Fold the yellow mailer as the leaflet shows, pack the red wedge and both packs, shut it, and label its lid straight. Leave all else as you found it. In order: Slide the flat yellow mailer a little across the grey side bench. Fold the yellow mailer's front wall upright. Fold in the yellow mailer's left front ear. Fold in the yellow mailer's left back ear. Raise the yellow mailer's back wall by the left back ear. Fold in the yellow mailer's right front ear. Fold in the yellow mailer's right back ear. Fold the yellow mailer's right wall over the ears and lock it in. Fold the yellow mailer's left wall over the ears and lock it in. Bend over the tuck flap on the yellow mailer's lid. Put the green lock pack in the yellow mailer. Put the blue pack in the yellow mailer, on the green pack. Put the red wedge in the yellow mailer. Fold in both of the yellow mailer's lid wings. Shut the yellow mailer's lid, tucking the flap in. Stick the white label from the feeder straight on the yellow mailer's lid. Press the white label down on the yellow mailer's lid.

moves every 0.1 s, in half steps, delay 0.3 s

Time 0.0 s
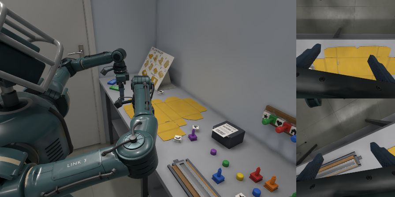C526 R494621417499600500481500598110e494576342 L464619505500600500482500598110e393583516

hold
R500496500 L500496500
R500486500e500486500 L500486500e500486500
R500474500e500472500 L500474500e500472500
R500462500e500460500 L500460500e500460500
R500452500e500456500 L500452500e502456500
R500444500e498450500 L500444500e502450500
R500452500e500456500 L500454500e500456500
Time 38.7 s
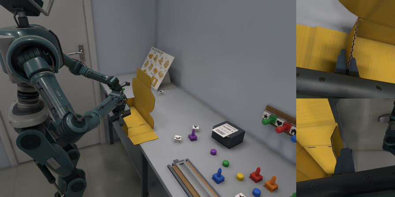C526 R463658490501593537413519454000e436599400 L465669566538591517541500409002e379607591

R550504529481460478500
R546500540481458476500
R533500548481458478500
R519500554481460478500 L499528504
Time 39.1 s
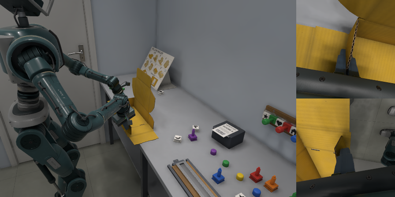C526 R471662491506595531427526437000e438600404 L465669566538591517542500409002e379607591

R506500558483466480500
R491502556485472482500
R481502553485474482500
R470504548485472480500
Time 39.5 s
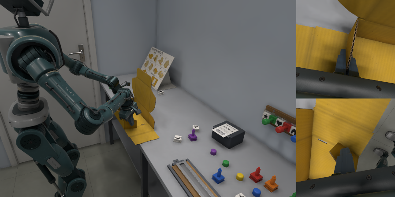C526 R476662501514597521454525415000e446602417 L465669566538591517542500409002e379607591

R465506537485476482500
R465504523488480486500
R473502512493488491500
R489502506497494496500
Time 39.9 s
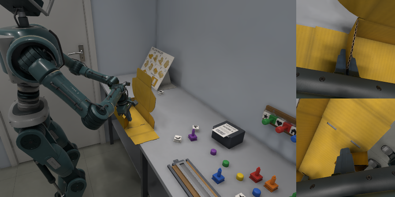C526 R472662511524596515475521405000e448604428 L465669566538591517542500409002e379607591

R501486504
R509456505
R527434494507502505500
R549436473522504515500
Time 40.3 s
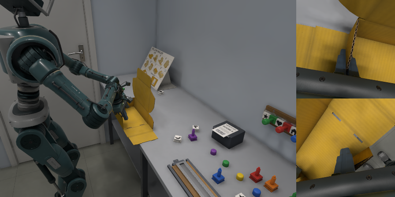C526 R467661513529595513484518403000e448605431 L465669565538591517541500409002e380607591

R568458452536508523500
R580484437546510530500
R589504439549516534500
R594514453547522536500
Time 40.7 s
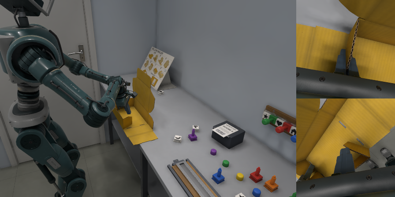C526 R474649510523595522481527406000e451601426 L465669565538591517541500409002e380607591

R597522471542528539500
R597528485536532542500
R593530499532530540500
R584530507527526535500
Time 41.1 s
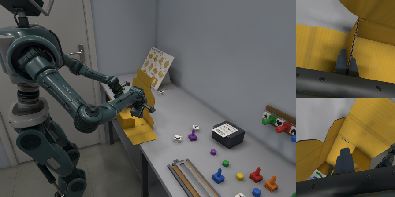C526 R492650499505586551460548422000e447595410 L465669565538591517541500409002e379607591

R576530512522522529500
R558528524515514518500
R539524533505506507500
R520516526
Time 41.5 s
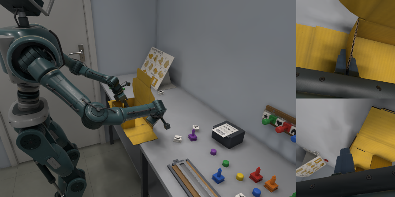C526 R510656498496573568432548444000e450599421 L465669565538591517541500409002e379607591

hold
R502506500
hold
hold
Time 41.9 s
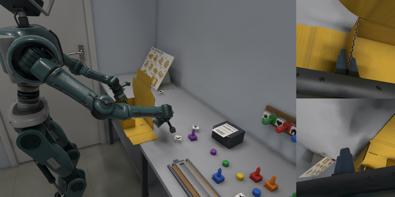C526 R517659503494569572428547449000e455598436 L465669565538591517541500409002e380607591

hold
R504504501
R504506501
hold
hold
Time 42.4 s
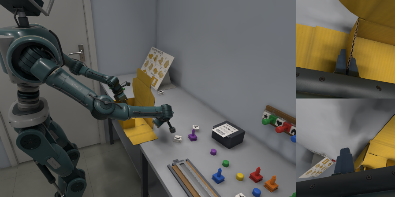C526 R517659503495570571428547449000e455598436 L465669565538591517541500409002e379607591

hold
R496504517
R490504528
R479506527500502500500
R475506511502506498500
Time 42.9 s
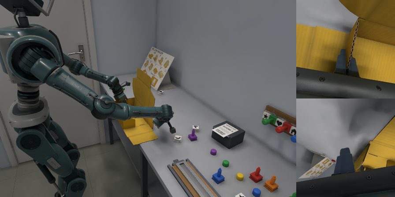C526 R517660503495570571428547449000e455598437 L465669565538591517541500409002e379607591

R466508490503508495500
R462504475503508492500
R456504474500506486500
R451504482498502482500
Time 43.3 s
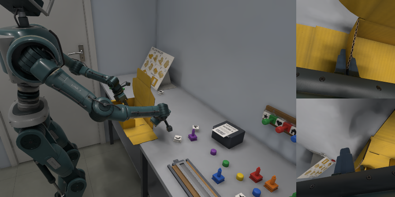C526 R513660507496570572427547451000e452601434 L465669565538591517541500409002e380607591

R449506495491496475500
R450506505485490466500
R456504514478482461500
R464504517472478459500
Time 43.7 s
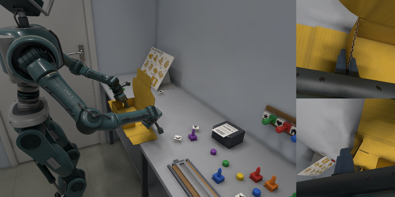C526 R504660503507569572430555454000e444605418 L465669565538591517541500409002e380607591

R473504522466474458500
R479504523464470458500
R483502526462470459500
R485504526462470459500
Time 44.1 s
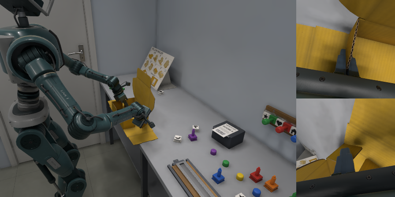C526 R495661504519575563452563439000e441603411 L465669565538591517541500409002e380607591

R486504530460470461500
R488504532461470463500
R493502537461470463500
R497502541463472465500
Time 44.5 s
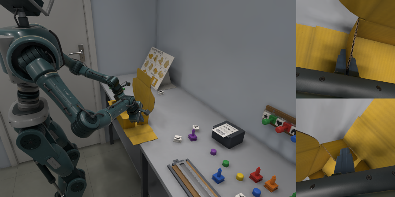C526 R490661509531582548486554417000e443604415 L465669565538591517541500409002e380607591

R507502548466474470500
R515502550470476474500
R522500543475482479500
R525500533482488486500
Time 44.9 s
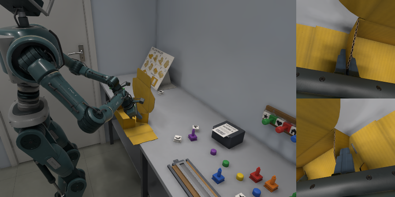C526 R488661516546583533517528406000e446606426 L465669565538591517541500409002e380607591

R519500520491492493500
R507498507 L497528505500500502500
R492480497
R480456489500500500540
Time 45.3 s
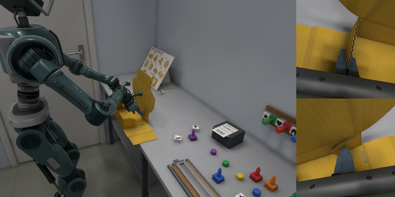C526 R492661525555580525533506406000e449606438 L465669565538591517541500409002e380607591

R470440470
R467440450498498500500
R470458425494494501500
R476480410492492501500
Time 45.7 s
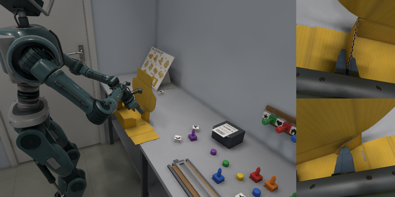C526 R490656525555580525535505406000e450604437 L465669566538591517541499409002e380607591

R480494416492492501500
R487496435494494501500
R493500465
R500502488
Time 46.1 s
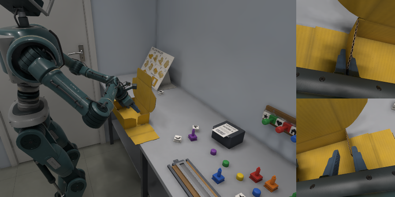C526 R484646510555580524538502408034e450599422 L465669566538591517541499409002e380607591

hold
hold
hold
hold
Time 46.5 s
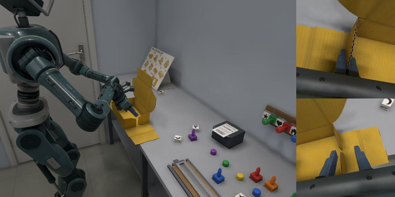C526 R482645501554581524541500409040e449596413 L465669566538591517541500409002e380607591

R494512473503500494535
R484524440506498487500
R473536409508498483500
R470540395509498481500
R469544389509498479500
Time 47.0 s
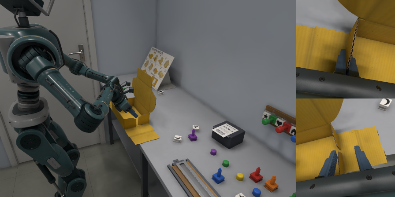C526 R481646497556579525541500409046e448596411 L465669566538591517541499409002e380607591

R471548393509498479500
R481566406509500477500
R495586422509500477500
R509604446509498479500
